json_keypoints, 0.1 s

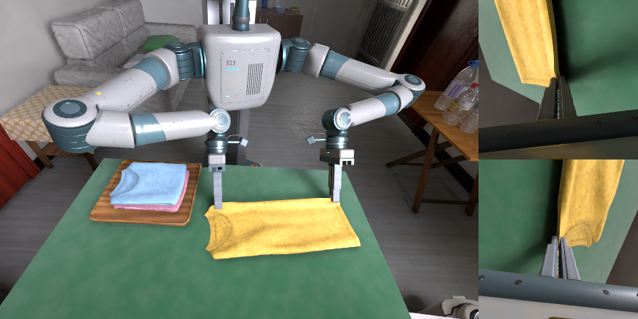R 522 -200 797, 56 -12 -82, 80 -17 57, 4. L 598 180 796, 60 -13 -79, -77 16 -62, 4. Camera 910 -280 1372, -68 25 -69, 29 95 5
{"right": {"points": [454.9, -185.9, 895.4, 512.8, -198.3, 790.3, 531.9, -202.4, 804.1]}, "left": {"points": [525.6, 195.8, 890.3, 588.9, 182.1, 788.6, 607.0, 178.3, 803.1]}}

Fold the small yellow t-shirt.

{"right": {"points": [454.2, -186.5, 896.7, 510.8, -197.9, 791.0, 528.1, -201.7, 802.8]}, "left": {"points": [519.3, 197.4, 890.2, 584.1, 183.5, 789.7, 599.5, 180.2, 802.0]}}
